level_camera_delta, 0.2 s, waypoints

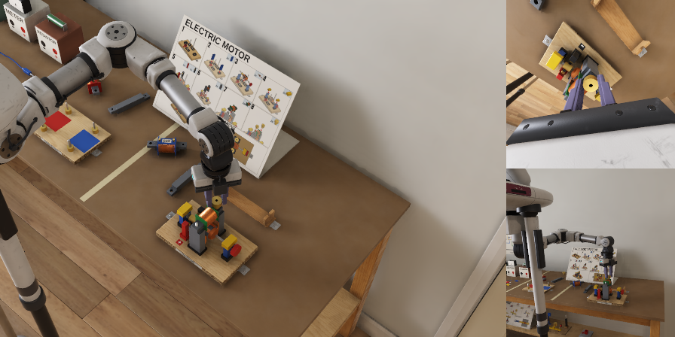R -21 1328 983, 1 100 0, 96 -1 26, 26. Base. Camera 2277, 4 77 63, 100 -5 0

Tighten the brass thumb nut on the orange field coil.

R501500500500563500474
